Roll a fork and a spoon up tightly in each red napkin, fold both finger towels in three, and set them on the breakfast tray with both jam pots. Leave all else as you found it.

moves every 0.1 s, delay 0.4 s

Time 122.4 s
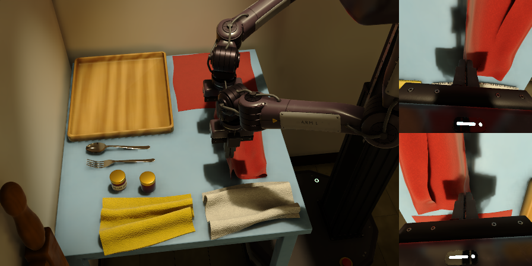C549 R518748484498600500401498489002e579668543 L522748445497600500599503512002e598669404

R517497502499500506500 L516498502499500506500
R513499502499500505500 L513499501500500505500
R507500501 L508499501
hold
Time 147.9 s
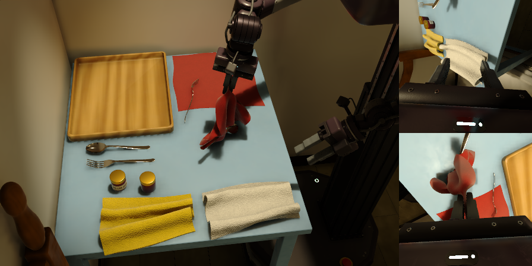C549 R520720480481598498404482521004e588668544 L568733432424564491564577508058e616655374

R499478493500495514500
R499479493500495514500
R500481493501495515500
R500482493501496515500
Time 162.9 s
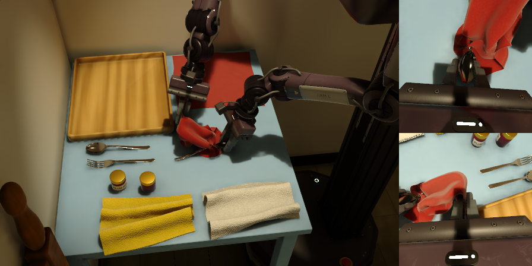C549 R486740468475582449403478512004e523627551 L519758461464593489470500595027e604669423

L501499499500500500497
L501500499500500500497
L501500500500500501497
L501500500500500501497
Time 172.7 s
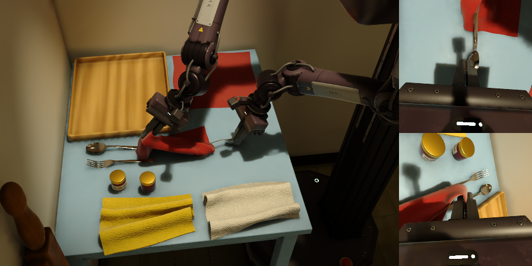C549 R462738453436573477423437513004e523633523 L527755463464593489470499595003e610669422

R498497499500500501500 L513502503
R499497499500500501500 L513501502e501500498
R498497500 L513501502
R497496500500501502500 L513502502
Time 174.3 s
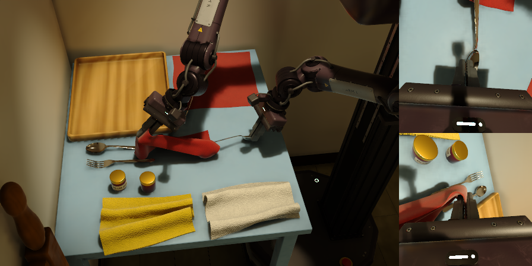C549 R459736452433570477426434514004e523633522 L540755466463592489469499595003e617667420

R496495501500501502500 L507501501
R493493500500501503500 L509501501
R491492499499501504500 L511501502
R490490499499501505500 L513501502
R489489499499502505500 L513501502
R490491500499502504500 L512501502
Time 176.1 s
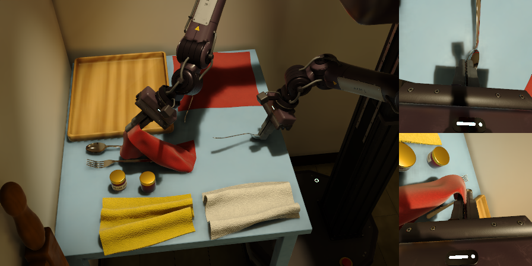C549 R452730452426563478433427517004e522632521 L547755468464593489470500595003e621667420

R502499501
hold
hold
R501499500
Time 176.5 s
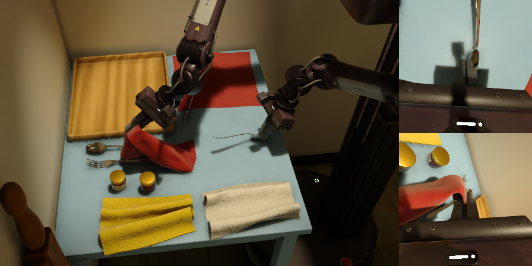C549 R452730452426563478433427517004e522632521 L547755468464593489470500595003e621667420

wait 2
R504490501500500501500
R507480502500500503500
R509470505501501504500e490481516
R513465506502501504500e489478517
R515463508502501504500e491478520
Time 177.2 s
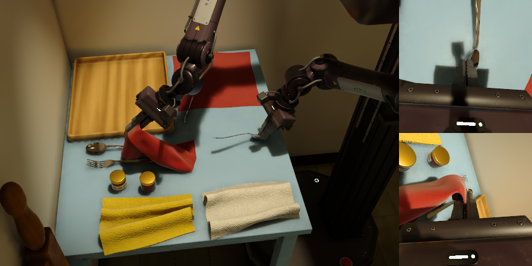C549 R452730452426563478433427517004e522632522 L547755468464593489470500595003e621667420

R516464510502501504500e493480521
R517468512502501503500e495482521
R518472513502501502500
R518476514503500502500
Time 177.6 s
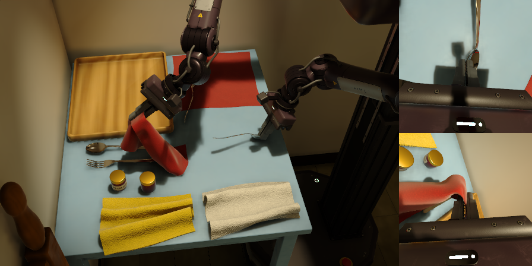C549 R456718453423560480437424516004e518624529 L547755468464593489470500595003e621667420

R519480516504500501500
R520482519504500501500
R521482521504499501500
R522483524504499501500
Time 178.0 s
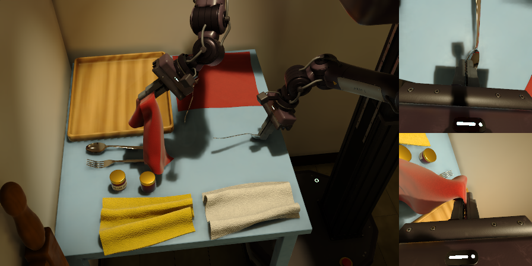C549 R463704459420557482440421514004e516616538 L547755468464593489470500595003e621667420

R523485527504500501500
R524488530505500501500
R524489532505499500500
R524491533505499500500e504476515
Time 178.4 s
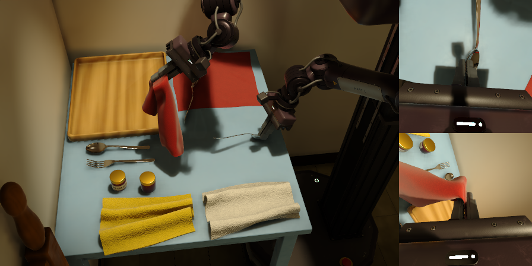C549 R472696467419557484442419509004e517611548 L547755468464593489470500595003e621667420

R524494533505500501500e501475508
R520497527505500501500
R515498520
R508499511502500500500
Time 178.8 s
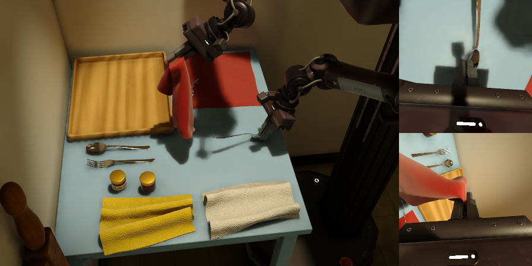C549 R482690480419557487442419503004e519605558 L547755468464593489470500595003e621667420

hold
hold
hold
hold
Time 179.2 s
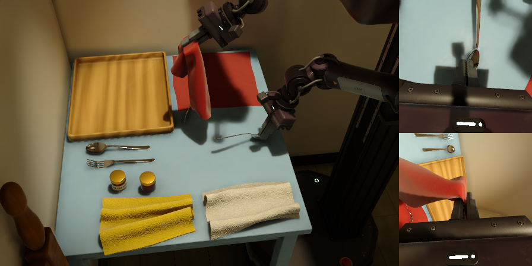C549 R490689491419557490443418498004e519594560 L547755468464593489470500595003e621667420

hold
hold
R501500498
hold
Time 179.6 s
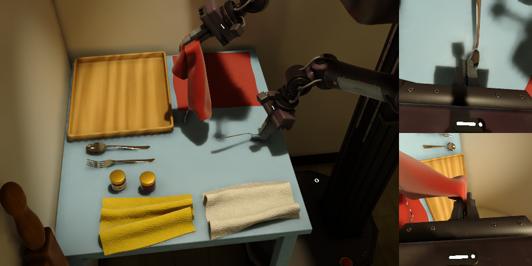C549 R491689493419557491443418497004e519594560 L547755468464593489470500595003e621667420

R501499499
hold
hold
L497495495500501500500
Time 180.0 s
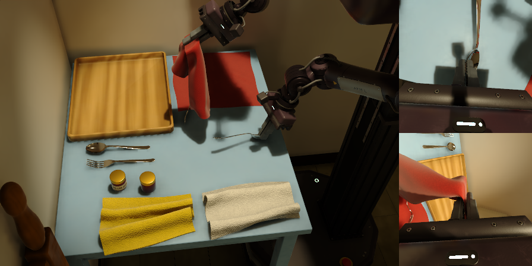C549 R491689493419557491443418497004e519594560 L547755468464593489470500595003e621667420

L491490490500502499500
L484486485501503498500
L480485482501504498500
L476490480501504498500
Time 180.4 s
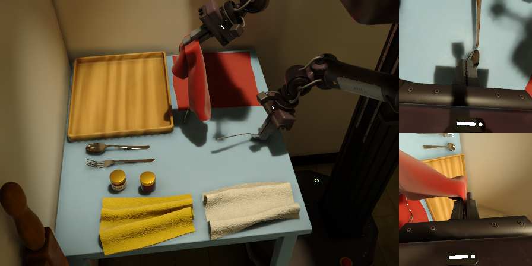C549 R491689493419557491443418497004e519594560 L547755468464593489470500595003e621667420

L473496482501503497500
L472499483500503497500
L472499484500504498500
L471499484501504498500
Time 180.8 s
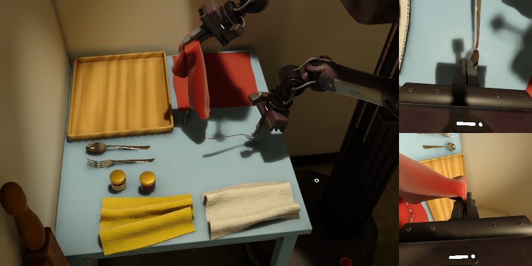C549 R491689493419557491443418497004e519594560 L541750462466594491474500597002e620667415

L471499484501503497500
L469499484501503497500
L468499485501503498500
L466499486501502498500
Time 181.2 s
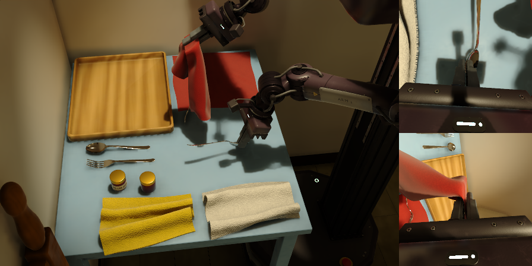C549 R491689493419557491443418497004e519594560 L530749455470595493479501598002e615668413

L465499487501502498500
L465499489500503498500
L466499490500502498500
L472498492500501498500
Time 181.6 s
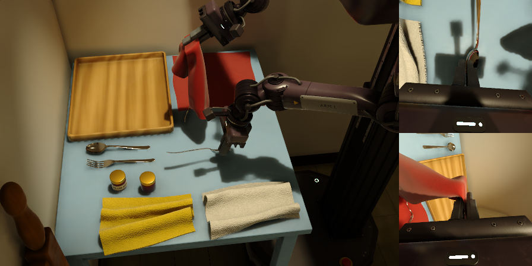C549 R491689493419557491443418497004e519594560 L514749448474597496484500599002e607669416

L480498494
L490499497500501499500
L498499498
hold
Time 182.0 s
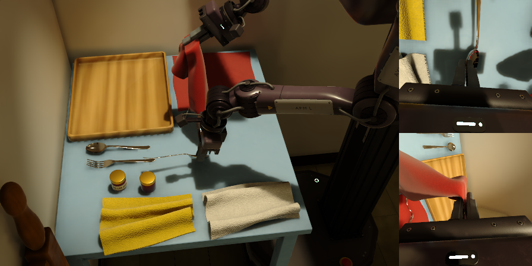C549 R491689493419558491443418497004e519594560 L499749443478597497487500599002e594669420

hold
L501499500
hold
hold
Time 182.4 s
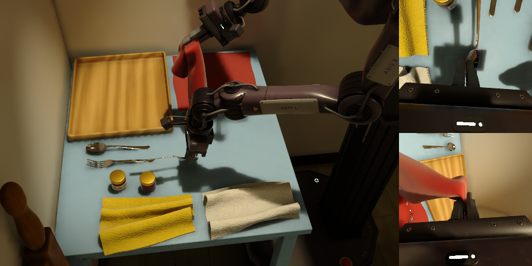C549 R491689493419558491443418497004e519594560 L493749441480598497489500599002e588668421

hold
hold
hold
hold
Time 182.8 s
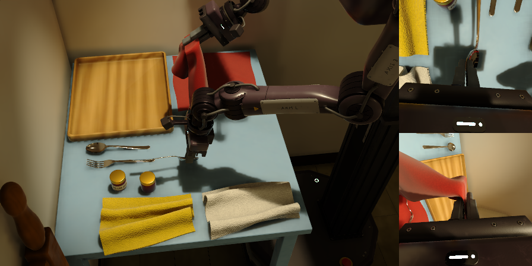C549 R491689493419557491443418497004e519594560 L493749441480598497489500599002e588668421

hold
hold
hold
hold
hold
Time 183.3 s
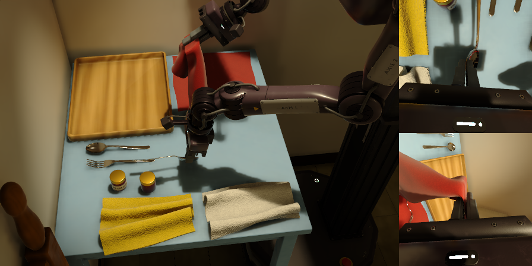C549 R491689493419557491443418497004e519594560 L493749441480598497489500599002e588668421

L499501499
L498504498501499499500
L496506498501499497500
L495508498500499497500
L494508497500499497500
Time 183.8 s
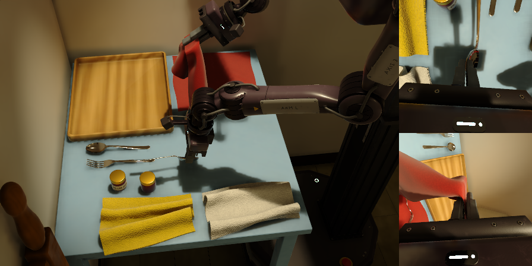C549 R491689493419557491443418497004e519594560 L493749441480598497489500599002e588668421

L495508498501500497500
L496506498501500497500
L498504498500499498500
hold
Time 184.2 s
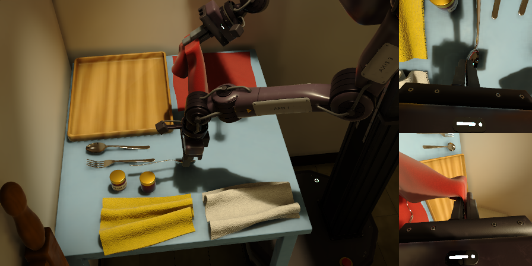C549 R491689493419557491443418497004e519594560 L491752441483598498487500599002e584667423

hold
L501500499500500500523
hold
hold
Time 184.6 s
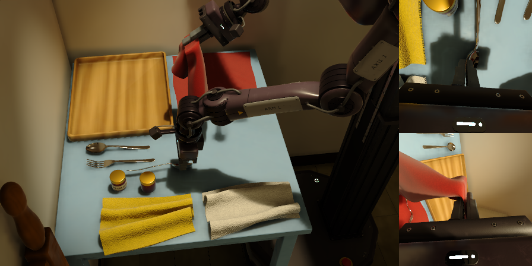C549 R491689493419557491443418497004e519594560 L488755440487599498486500599002e578666424

L501499500
hold
hold
hold
L502491499500501501500
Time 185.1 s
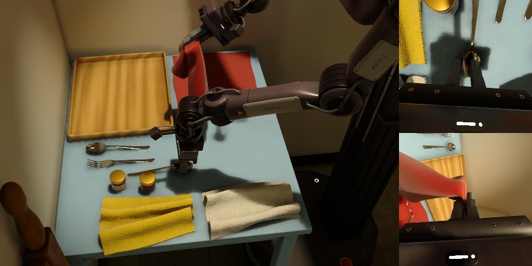C549 R491689493419557491443418497004e519594560 L488755440488599498486500599017e577666424

L502483498500501503500
L504480496500501505500
L506480495499502506500
L508483496499504507500
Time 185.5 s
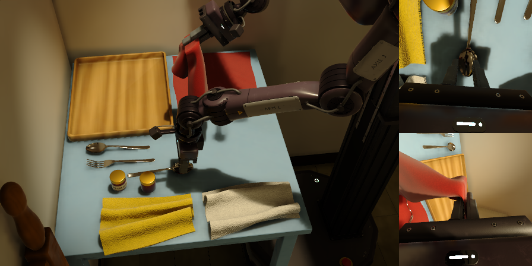C549 R491689493419557491443418497004e519594560 L488755440487599498486500599025e578666424

L509486495500505508504
L510488495500506508500
L512489495500506508509
L514490494501508509500
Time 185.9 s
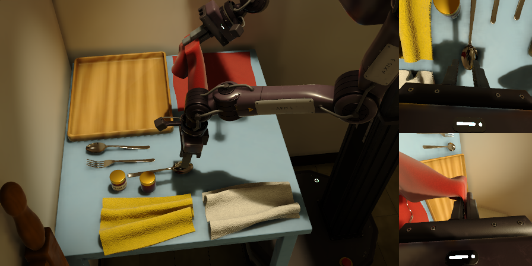C549 R491689493419557491443418497004e519594560 L490747439481598498489500599025e585668421

L516490494501509510506
L518491494501509510500
L519492493502510510507e533495489
L521493493502512511500
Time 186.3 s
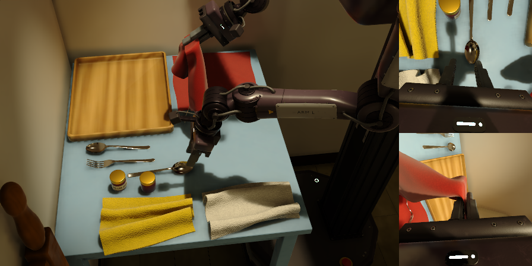C549 R491689493419557491443418497004e519594560 L495741437468595500499499600034e597670417

L523494492502513511508
L524496492502513511500
L524496493502513511505
L521497495502511510500
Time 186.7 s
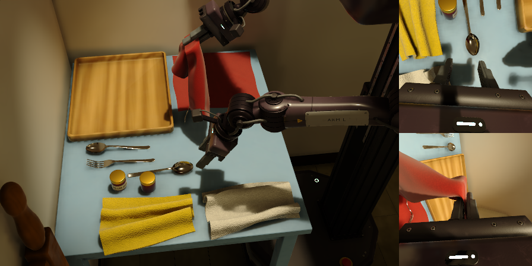C549 R491689493419557491443418497004e519594560 L502737434454589508514498599047e612668412

L517498496502509507500
L510499498501505504500
hold
L500500500500500500500
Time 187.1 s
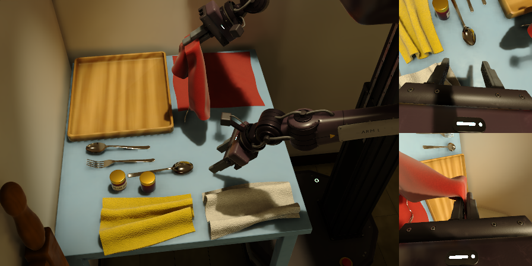C549 R491689493419557491443418497004e519594560 L511735431444581519532499595060e627664406

hold
R501499499
R500498491 L502499499
R498497483 L504499499501501501500
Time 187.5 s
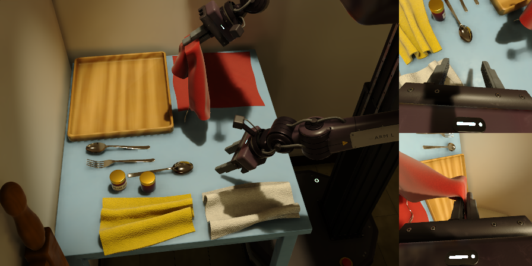C549 R491689493419557491443418497004e519594560 L516735430441576525540500592060e631661402

R495496474 L505500499501502502500
R493495468 L506500498501503502500
R493494467499500501500 L506500498502503502500
R494493467498500501500 L506499498502503502500
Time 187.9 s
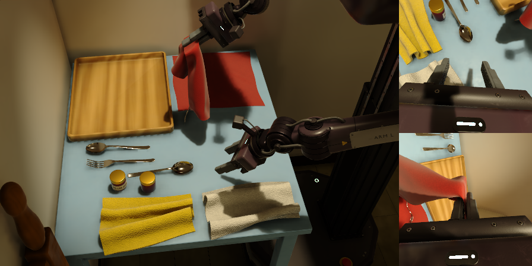C549 R490688490419557491443418497004e519596561 L516735430441576526540500592060e631661402

R495493470498500500500 L507500498501502503500
R497494477499501500500 L507500498501502503500
R499495484498501500500 L507499498502503502500
R500495490498501500500 L506499498502503502500
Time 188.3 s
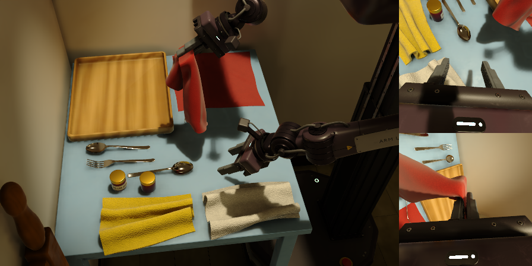C549 R487687477418557491443418497004e522612561 L518735429440574530544499590060e633660400

R501495494496502500500 L506500499501503502500
R502496497494504500500 L506500499501503502500
R503496498492505500500 L506499498502502503500
R504496498490506500500 L507499498502502503500
